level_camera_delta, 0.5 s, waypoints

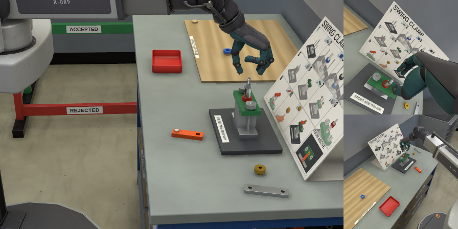R 219 606 1284, 0 100 0, 100 0 9, 36, tips 15 22 122, 24 73 123, 7 73 123, -9 31 78, -19 32 70. Camera 1661, 1 50 86, 100 -3 0

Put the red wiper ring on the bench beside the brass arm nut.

R501579502500500500501t500500500m500499500r500500499l501500499
